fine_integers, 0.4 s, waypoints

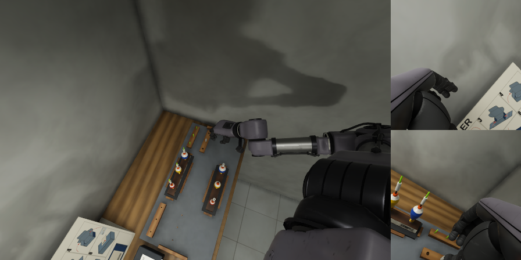R 328 -414 250, 8 1 -100, 99 7 8, 21, tips 15 29 124, 22 64 125, 5 65 126, -11 40 66, -27 38 60. L 450 340 395, 0 0 -100, -100 0 0, 96, tips 15 12 123, 26 -105 124, 5 -106 125, -16 -106 122, -40 -102 103. Base. Head -54 60. Camera 199 -54 987, 29 -40 -87, -81 -58 0
32837,-41400,25043,21026,22618,958,2082,1470,2912,12425,2203,6447,12484,500,6540,12569,-1129,3984,6582,-2705,3764,5955,44968,34013,39547,-22212,22211,12,9600,1502,1200,12308,2592,-10545,12443,500,-10622,12529,-1612,-10634,12168,-3973,-10204,10318,0,0,0,-9479,10521

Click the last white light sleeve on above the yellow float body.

39083,-46359,20697,20321,23147,944,2069,1473,2865,12432,2230,6546,12463,500,6495,12479,-1131,3986,6580,-2724,3772,5948,44951,34000,39559,-22211,22211,3,9600,1500,1194,12310,2592,-10540,12445,500,-10616,12531,-1612,-10633,12168,-3972,-10201,10319,-5,-43,-5,-9474,10519
